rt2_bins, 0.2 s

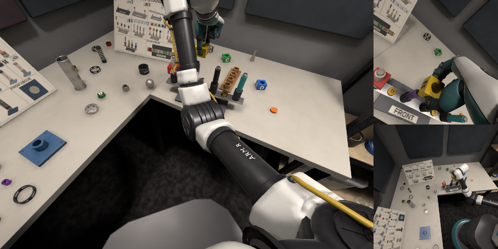R 628 -260 252, 0 -1 -100, 77 -64 1, 37, tips 16 20 124, 24 72 125, 7 72 125, -10 42 56, -22 41 51. Base. Head -18 48. Camera 122 -26 542, 55 -21 -81, -31 -95 3

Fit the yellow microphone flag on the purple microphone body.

0 130 132 117 128 128 128 197 128 128 128 128 128 128 128 128 128 128 128 128 128 128 128 128 128 128 128 128
